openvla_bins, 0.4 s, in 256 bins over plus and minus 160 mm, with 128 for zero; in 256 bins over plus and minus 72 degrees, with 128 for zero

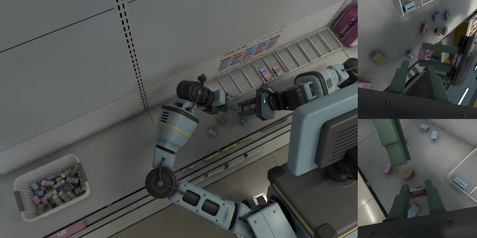R 242 -38 1143, -75 18 64, 9 -93 36, 28. L 188 -40 1114, 72 25 64, 69 -18 -70, 31. Base. Camera 2136, 1 -34 -94

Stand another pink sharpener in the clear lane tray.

122 100 144 108 163 150 53 89 147 136 138 103 151 71 128 128 128
